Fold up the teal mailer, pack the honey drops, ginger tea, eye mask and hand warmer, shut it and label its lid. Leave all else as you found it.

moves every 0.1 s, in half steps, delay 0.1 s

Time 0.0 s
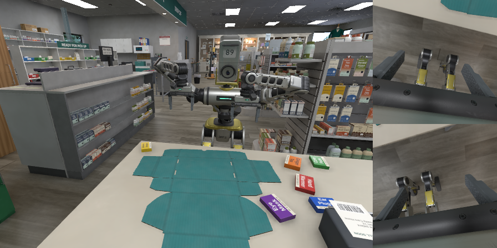C521 R497572497500600500402500520110e463516561 L578581472500600500402500520110e648537485

hold
R500496500 L500496500
R500484500e500484500 L500484500e500484500
R500468500e500468500 L500468500e500468500
R500456500e500458500 L500456500e500458500
R500450500e502456501 L500450500e499454502
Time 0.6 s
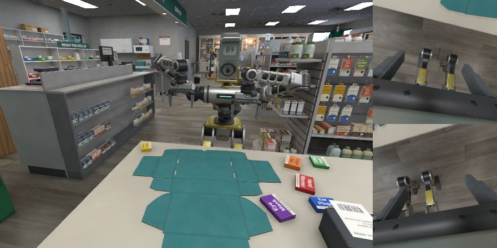C521 R497567497500600500402500520110e463513561 L578576472500600500402500520110e648534485

R500450500e502456501 L500450500e499456502
R500458500e500460500 L500458500e500460500
R500464500e500460500 L500464500e500462500
R500462500e500460500 L500464500e500462500
R500460500e500460500 L500462500e500462500
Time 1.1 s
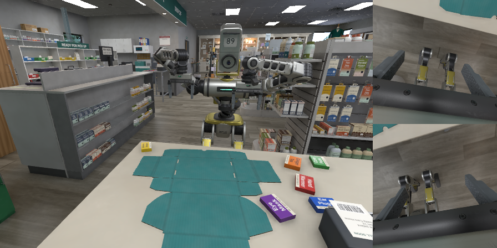C521 R497554497500600500402500520110e464499561 L578562472500600500402500520110e648520485

R500462500e498462499 L500462500e500462500
R500464500e498462499 L500464500e500462500
R500472500e498462499 L500470500e501464498
R500484500e498474499 L500484500e501476498
hold
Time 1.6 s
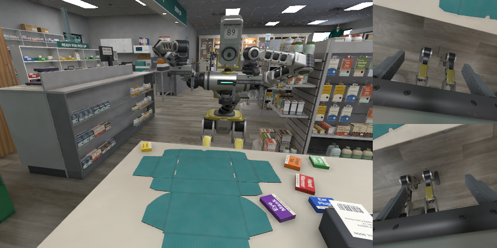C521 R497545497500600500402500520110e463489561 L578554472500600500402500520110e648510485

hold
hold
hold
R497504501500504500500 L502500505504498502500
R475532506502522505500 L514510531521488503500
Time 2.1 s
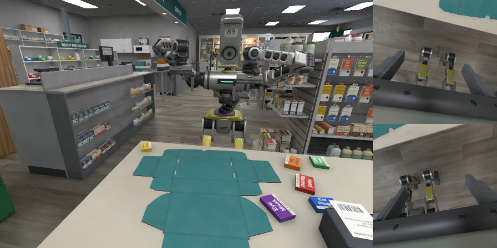C521 R497546497500600500402500521110e463489561 L579554473500600501402500519110e649510485

R454560513504540511500 L528520558538476505500
R443570521504548511500 L533520569547470505500
R441572531505552509500 L534514572549466504500
R440572542502556505500 L532504573550464502500e551526518
R441568549499558502500 L531496575551464500500e553524523
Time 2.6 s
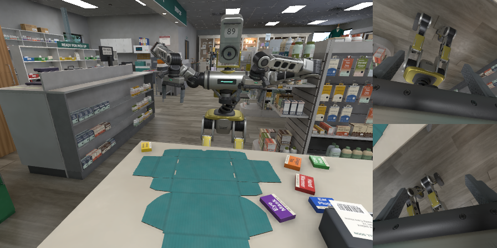C521 R482564504493600506422491562110e457495566 L587558491490591541401494488110e661519488

R444562555495558496500 L531486575555462497500e554528526
R455556556492556489500 L527478573558460495500e554528530
R469542545490548489500e473570580 L521466568561456494500e554528535
R482530533488538488500e491546569 L513456562563452493500e555528542
R490518522488530488500 L503444548569450491500e553522546
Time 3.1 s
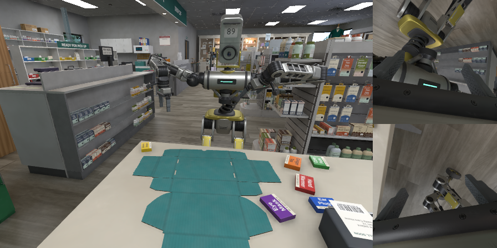C521 R471578517504600498460503592110e449512587 L593551510468558575414516451110e677527497

R492514516487528485500 L492432534573446491500
R494512513480532482500 L479422512575442492500
R496508505467536475500 L468418489578440491500
R494496480448540464500 L459416460580438490500
R494480453430542455500 L455416432581436492500
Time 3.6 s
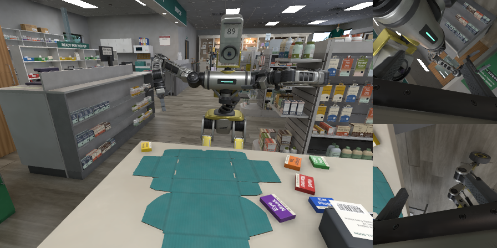C521 R470580518522592466495536593110e457511606 L587529510427507568451565442110e688532510

R498456421417528456500 L457424404585434494500
R511436399410510461500e486590529 L463436387584436496500e513500524
R542424389418488472500e461602484 L475458395568448497500
R578420393430466484500e445604440 L486476413552462498500
R620422411443444499500 L491486422547468498500
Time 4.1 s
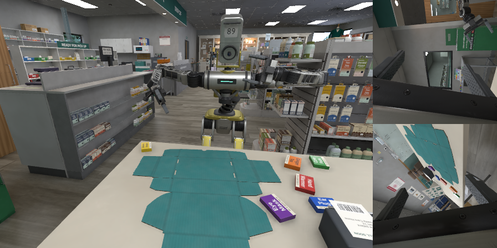C521 R479563491548532418518587545110e451535608 L578515484404480517477595481110e691533515

R652432438456430512500 L492488421547468498500
R664456472472422526500 L493496399563458499500
R661486502485420541500 L497510372582448500500
R631520523498428555500 L502532370591444499500
R593548533506438565500 L508550382593444500500
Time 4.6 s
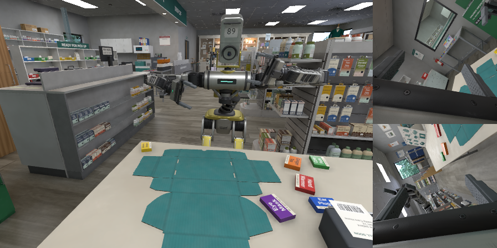C521 R520555486584539462467592521110e442540571 L577517454408488463474589536110e689530512

R548562530511456570500 L510564405590446501500
R512566521512472572500 L511576426589448500500
R483560512510484571500e519466429 L511584450584450500500
R463552502507492568500e519464442 L510588474580450501500
R452538493502500565500e519468451 L509588495574452498500
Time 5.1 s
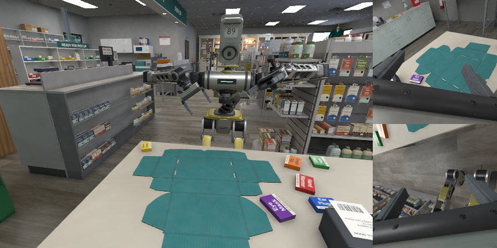C521 R522572490546588487413548513110e446532548 L580538436436534432444539573110e681521504

R447526486497506561500e520468459 L505586513570454498500
R441512480492510558500e521466466 L503582530564456495500e457468470
R438502477489512555500 L502578543561456494500e454468471
R459498485492510536500 L501572554555458491500e451470472
R486498493 L500566564552462489500
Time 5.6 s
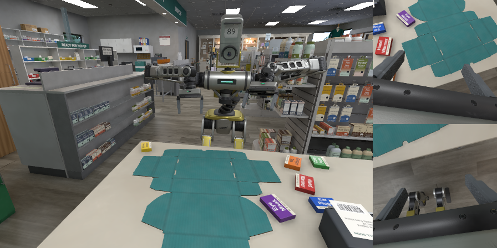C521 R508575485497598480402501520110e451524539 L581560446466576444416502554110e669513495

R498500499499500502500 L498558572548464488500
L498552579547464485500
L500546584544466483500
L500538587540470481500e451482483
L502524561527480486500
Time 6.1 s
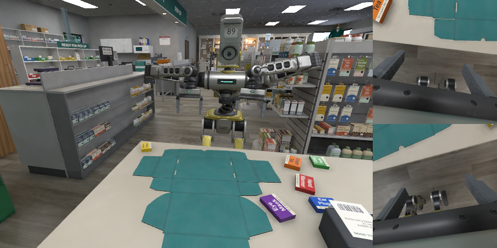C521 R507575485496598479402500520110e451524539 L581574468493597475403499523110e655508489

hold
hold
L501500498502502501500
L498500499
hold
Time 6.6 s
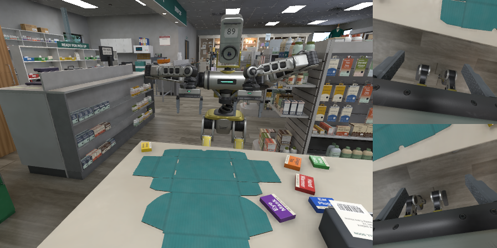C521 R507575485496598479402500520110e451524539 L581575471496598480402500520110e654508489

hold
hold
B500500498
B500500489
B500500474
B500500459
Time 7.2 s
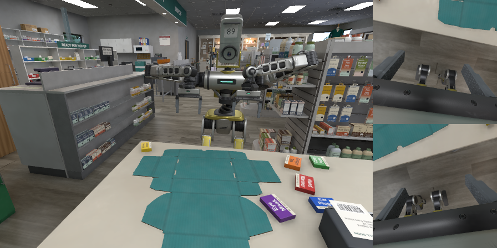C521 R504575488495598479403500524110e450524544 L577575470495598480403500524110e651508486

R497500501 B500500448
L497500501 B500500439
R499500502 B500500433
B500500430
B500500431
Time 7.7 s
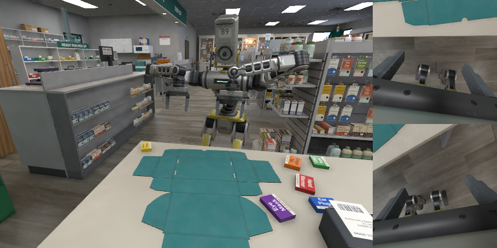C521 R486575507491598481411500546110e447524574 L552575473491598482411500546110e627508470

B500500436
B500500444
B500500454
B500500467
R501500498 B500500482
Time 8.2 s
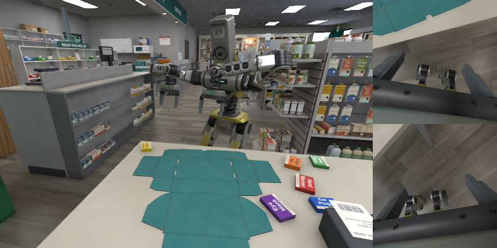C521 R474575526487598483422500563110e449524599 L533575479487598484422500563110e606508461

L503500499 B503500495
R501500498 B512500501
B527500501
R497502496 L497502496 B541500500
B551500500
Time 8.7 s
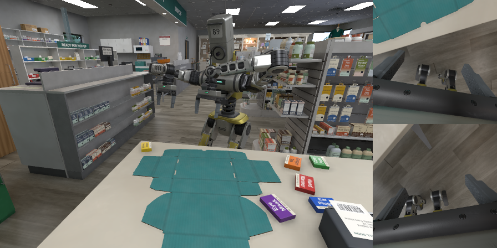C521 R468575518487598483423500563110e443524592 L526575471487598484423500564110e599508453

B556500500
B557500500
L500500500 B555500500
B548500500
B538500501
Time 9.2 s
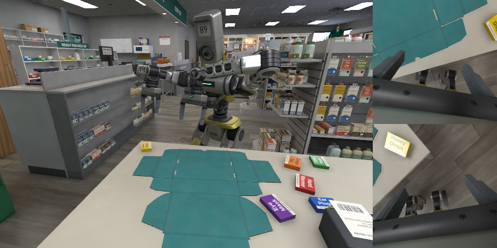C521 R448575494487598484423500563110e424524568 L506575447487598484423500563110e580508429

B525500501
hold
B500500506
B498500517
B500500531
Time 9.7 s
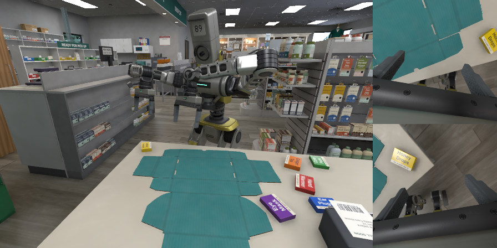C521 R446575487487598483421500561110e419524560 L505574442487598484421500561110e578508425

B501500543
R501500498 L503500499500498500500 B501500554
R503500499 B500500562
R503500499 B500500569
B500500572
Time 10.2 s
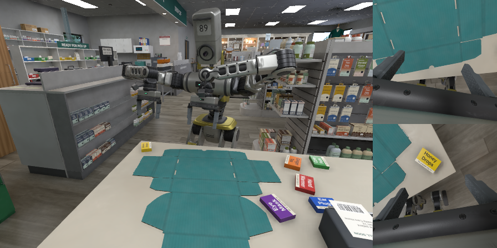C521 R457575469491598481411500546110e417524540 L524575436491598481411500545110e596508432

B500500573
B500500571
B500500567
B500500561
B500500552
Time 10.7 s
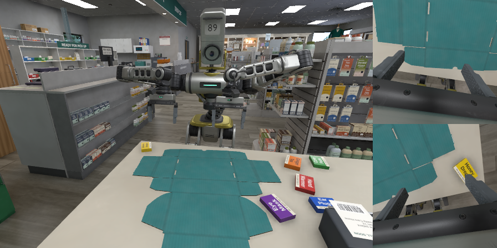C521 R480575447496598479402500518110e422524499 L554575434496598480401500517110e626508454

B500500542
B500500529
L498500499 B500500516
R497500501
hold
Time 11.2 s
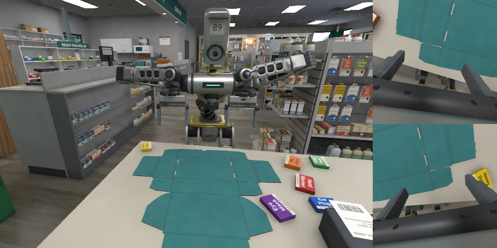C521 R489575441499598479400500508110e426524488 L564575436498598479400500507110e634508462

hold
hold
R499550502502500496500 L501550503501500503500
R497600505503500495500 L502600505504500506500
R496618505504498495500 L502618505505500507500
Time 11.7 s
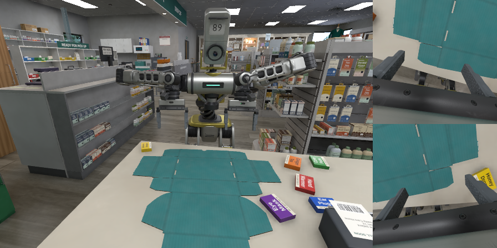C521 R488586442501598480400502508110e425529488 L563586436496598481400498508110e634513460

R497612505504498495500 L501612507504500506500e495550478
R497594505503500495500 L502594505
R499574502 L501574503502500501500
R500552500 L500552500
R500536500 L500536500
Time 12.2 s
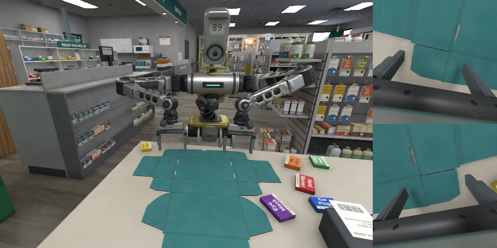C521 R488609443504598482400505508110e425540488 L564609437494598483400495507110e632525455

R500526500e503504495 L500526500
R500522500 L500522500
L500516500
R500516500
hold
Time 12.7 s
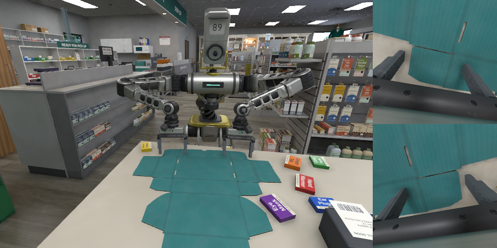C521 R488612443502598482400503508110e426540486 L564612437496598482400497507110e630527453

hold
R513510502 L488510503
R525506503 L475504506
R525498503 L475496506
R517488502501498494500 L486486502
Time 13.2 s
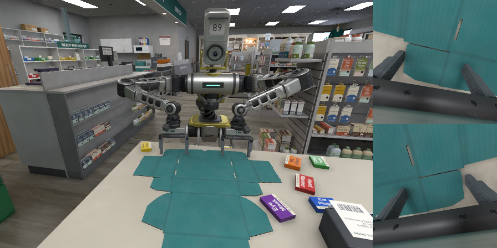C521 R490612443501598482400502508110e427540484 L561612438497599483400498507110e628527452

R515470501 L487468500e502480505
R521454499 L479454501e497470505
R532444498 L467444504
R538444499 L462444504
R509474500 L493474501
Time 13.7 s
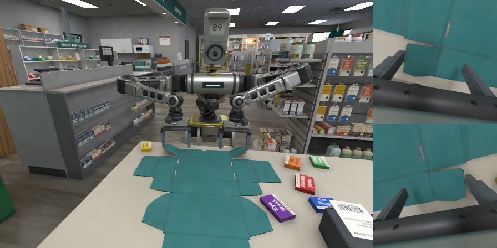C521 R493602443501598482400502508110e428536483 L558602438496598483400498507110e627521453

R468514502 L533512496
R458546504 L540544495
R476560504 L523560498
R501548498 L497548501e492520489
R521520497500500500495 L479520501499500502495e473504487
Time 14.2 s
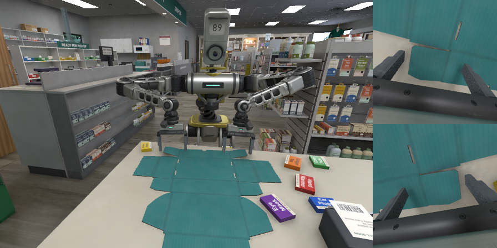C521 R489610443504598482400505507110e425540487 L563610438494598483400495507110e631526454

R527488500499500497500e513490482 L474488503499500502500e484498492
R523464498500500496479 L479466503500500504480e493484501
R528454498499500488500 L474454503501502512500
R543458498498498481476 L458456504502502519476
R530462497499500484500 L467460500501500516500
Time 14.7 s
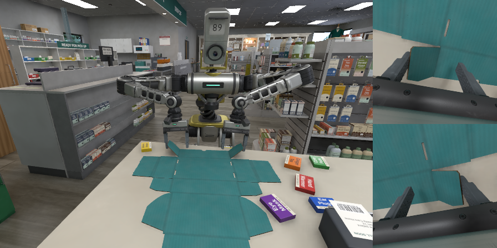C521 R494603443508598482401509508071e427537485 L558603438490598483401491507071e630523454

R534466499498498486485 L465466503499500515485
R538478499498500486500 L461478503502500514500
R542488496500500487485 L459490502502500514485
R539502497500500487500 L462504504500500513500
R535516497498500486493 L465516503500500513493
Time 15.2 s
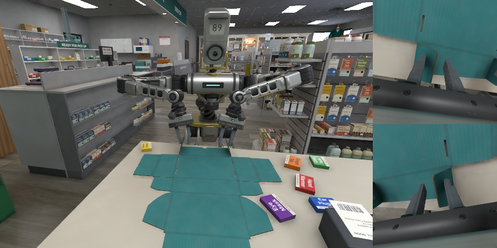C521 R504597442521596481403522507035e428536483 L547597439476596484403477507035e629522454

R530526497498500486500 L468524502502500514500
R528532498500500487500 L471530501502500514500
R522532500500500487500 L478532500500500513500e496524494
R518530500500500487500 L482532500500500513500e502522496
R512528499500500491500 L488528501
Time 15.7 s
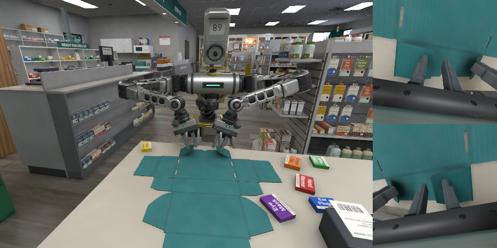C521 R512605442534592480407536507028e429543482 L539605439463592485407464507028e627530451

R507520499 L495520502
R500494500500500504500 L500494500499500497500
R493468501500500509512 L506468501499500493512
R486450502500500513500e505462494 L515450501499500484500e501482503
R478440500501500521534 L523440498499500479523e489446508
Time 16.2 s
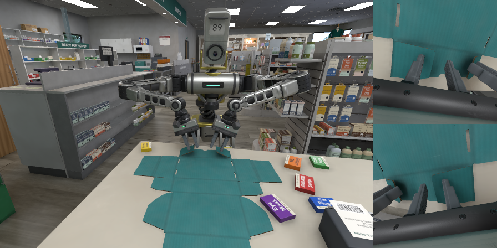C521 R512601442530593480405531507040e430540481 L540601440468594484405469507040e626528451

R464430492500500527500 L535430488497500474500
R450426480497500530524 L547426472493500472524
R440448449491502524500 L553448441488498479500
R433476417485502517520 L556476407481496484520
R432496401482502514500e498496504 L550496391481498489500e509498504
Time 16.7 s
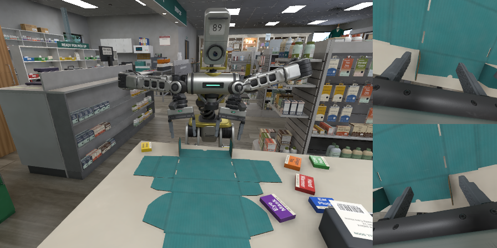C521 R499586433509596475401511507102e431530480 L551586430487596477401488507102e627516455

R438508397483502512500e505500494 L545506388482498491500
R455528396488502506500 L530528392487498496500
R470550397495500502500 L515550396
R479562397 L506562396498500499500
R483564401497500501500 L501562401e454548471
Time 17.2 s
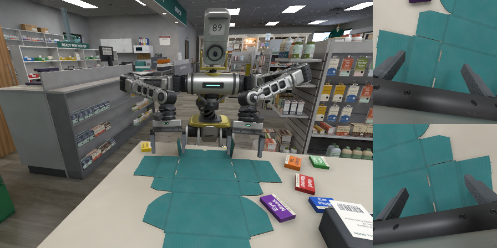C521 R486595402502594467400505507108e436535474 L560595397493594467400495507108e624524451

R488554419 L500554418e456544477
R491540440 L500540440e466538484
R498522468 L500522469e481518493
Le493506497
R500500500
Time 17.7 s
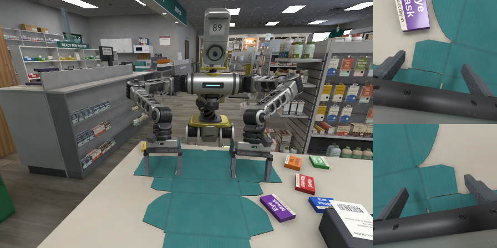C521 R484604389502594466400505507108e444540467 L560604383493594466400495507108e616531447

hold
hold
hold
R504522502 L502522501
R506542501 L504542502
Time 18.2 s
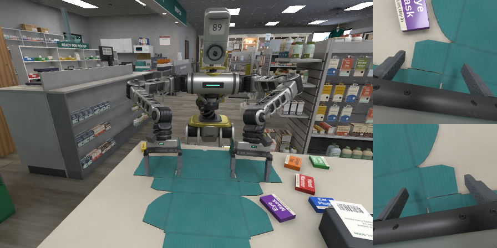C521 R484606389502594465400505507108e444541467 L560606383492594466400495507108e616532447

R504542500 L502542501
R503526499 L500526500
R506512501 L495514502
R512508499 L488508501
R518508500 L481506502
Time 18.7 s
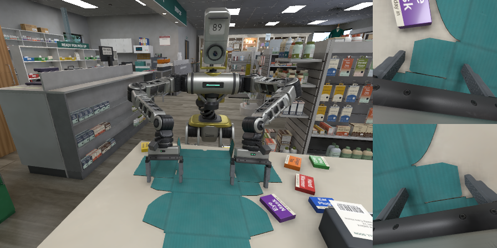C521 R485612389501594465400504508109e445543466 L560612383494594466400496507109e615536447

R522504500 L477504502
R521498499 L481498502
R514488498 L487486500
R516468499 L486468502e499478502
R522452500 L480454504
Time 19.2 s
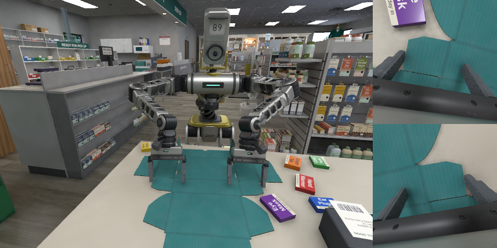C521 R487609389500594466400503508109e447542466 L558609383494594466400496507109e613534446

R534444499 L467444504
R538446499 L462446504
R508474502 L492474503
R468514502 L532514498
R459546502 L542546496
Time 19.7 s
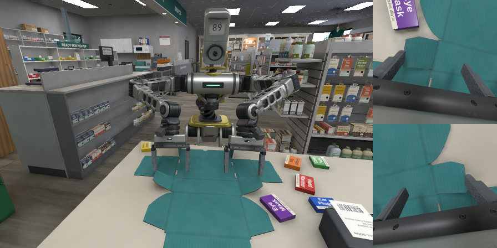C521 R489600389501594466400504507108e447538465 L555600384493594466400495507108e612529447

R477562502 L525562499e512528499
R500548500 L499548502e491518496
R521520499500500500497 L478520500500500500497
R527488500499500497500 L475488501499500502500
R523464498500500496480 L479464503500500504480
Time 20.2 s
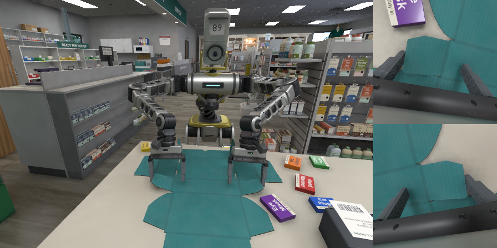C521 R487609389502594465400505508106e446543466 L557609384493594466400495507106e613534446

R528452498500498491500 L474452503500502509500
R543458498499496484478 L457458506501504516478
R530462497499500484500e499484502 L469464500501500516500e506496501
R532466498500500487500 L467466504502500514500e499488502
R521480499500500491500 L481480502
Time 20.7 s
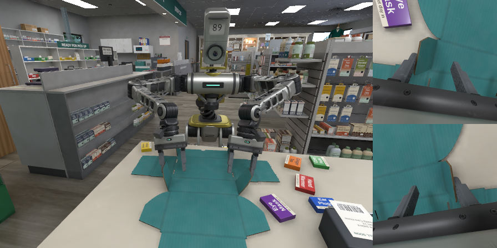C521 R495598388512593465402516507065e446539466 L550598384482593467402484507066e614531447

L494492499
R500498500 L498498499499500502500
hold
hold
R517496497498500495485 L481496502502500505485
